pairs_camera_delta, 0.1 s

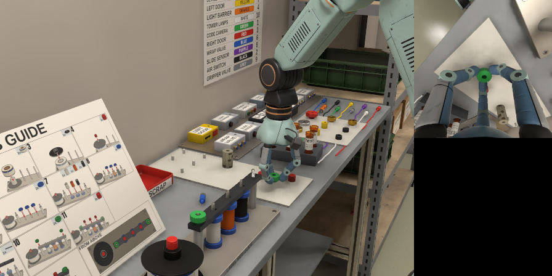R 164 90 1188, 0 94 35, -98 -7 17, 22, tips 0 -17 146, 18 10 146, -17 10 146. Base. Camera 543, 0 -94 -35

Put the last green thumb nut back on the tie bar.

position x=+0 y=-6 z=-2 rotation rx=-0.1 ry=+0.0 rz=+0.0 grip=-15 thumb thumb_x=+0 thumb_y=+17 thumb_z=-8 index index_x=-21 index_y=-12 index_z=-12 middle middle_x=+21 middle_y=-12 middle_z=-12 | base forward=+0 left=+0 turn_left=+0.0
